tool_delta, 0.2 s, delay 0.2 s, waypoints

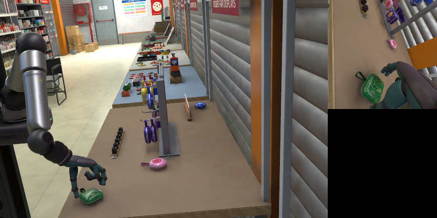R -306 568 985, 18 96 -19, 72 0 70, 85, tips 15 -3 124, 24 97 126, 6 97 125, -10 40 66, -22 39 59. Base. Camera 617, -3 30 95, 100 9 0

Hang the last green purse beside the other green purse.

R508501528500500501477t500511500i500492500m500490500r500500500l500500500 B500500500
